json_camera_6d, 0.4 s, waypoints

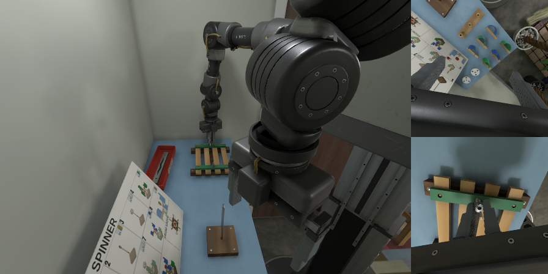R 29 20 1125, 1 85 53, 91 -23 35, 14. L 83 125 297, 1 85 53, 56 43 -71, 110. Base. Camera 687, -1 -85 -53
{"right": {"position": [0.029, 0.020, 1.125], "rotation": [-0.416, -0.478, 0.774, 0.909, -0.231, 0.346], "gripper": 0.014}, "left": {"position": [0.083, 0.125, 0.297], "rotation": [0.831, -0.300, 0.469, 0.557, 0.433, -0.709], "gripper": 0.110}, "base": [0.000, 0.000, 0.000]}

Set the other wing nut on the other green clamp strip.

{"right": {"position": [0.027, 0.025, 1.128], "rotation": [-0.416, -0.478, 0.773, 0.909, -0.230, 0.347], "gripper": 0.000}, "left": {"position": [0.084, 0.126, 0.298], "rotation": [0.831, -0.300, 0.468, 0.556, 0.434, -0.709], "gripper": 0.110}, "base": [0.000, 0.000, 0.000]}
